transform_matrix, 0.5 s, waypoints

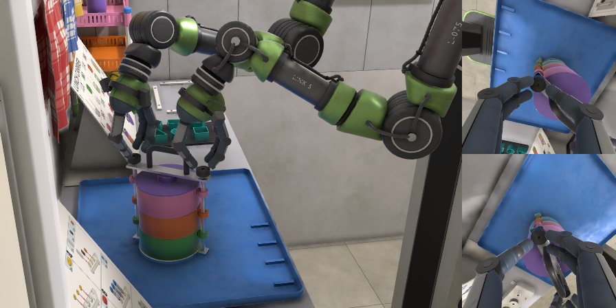R 632 0 224, -1 -3 -100, -74 -68 2, 18, tips 0 -17 146, 12 17 146, -12 18 146. L 506 74 224, -2 0 -100, 98 19 -2, 17, tips 0 18 145, 12 -16 147, -12 -17 147. Base. Camera 660 1103 761, -18 -87 -45, -98 19 2
right matrix: 0.677 -0.736 -0.006 0.632 -0.736 -0.677 -0.028 0.000 0.016 0.023 -1.000 0.224; gripper: 0.018; thumb: 0.000 -0.017 0.146; index: 0.012 0.017 0.146; middle: -0.012 0.018 0.146
left matrix: -0.191 0.981 -0.018 0.506 0.982 0.191 0.002 0.074 0.005 -0.018 -1.000 0.224; gripper: 0.017; thumb: 0.000 0.018 0.145; index: 0.012 -0.016 0.147; middle: -0.012 -0.017 0.147
base: 0.000 0.000 0.000

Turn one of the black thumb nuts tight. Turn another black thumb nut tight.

right matrix: 0.992 0.128 -0.002 0.634 0.128 -0.992 0.002 0.000 -0.001 -0.002 -1.000 0.223; gripper: 0.008; thumb: 0.000 -0.010 0.143; index: 0.012 0.013 0.145; middle: -0.012 0.013 0.145
left matrix: -0.894 0.448 -0.002 0.505 0.448 0.894 0.000 0.075 0.002 -0.001 -1.000 0.224; gripper: 0.004; thumb: 0.000 0.013 0.143; index: 0.012 -0.011 0.145; middle: -0.012 -0.011 0.145
